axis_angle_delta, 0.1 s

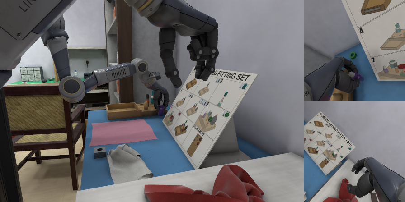R 418 -400 274, 20 4 -98, 96 17 20, 40, tips 15 19 124, 24 74 125, 6 74 125, -10 40 66, -21 39 59. L 558 166 60, 0 0 -100, -94 -34 0, 17, tips 15 -32 124, 23 -64 125, 6 -63 125, -10 -40 59, -21 -40 53. Base. Camera 250 -722 310, 28 93 -23, 96 -28 0

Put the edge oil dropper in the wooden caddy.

right position: 0.0 0.0 0.0; gripper: 4.0; thumb: 0.0 0.0 0.0; index: 0.0 -0.1 0.0; middle: 0.0 0.0 0.0; ring: 0.0 0.0 0.0; little: 0.0 0.0 0.0
left position: -1.7 1.5 3.8; gripper: 0.2; thumb: 0.1 -1.1 -0.3; index: -0.1 0.6 -0.2; middle: 0.0 0.5 -0.2; ring: 0.0 0.0 -0.1; little: 0.0 -0.1 -0.2
base: 0.0 0.0 0.0
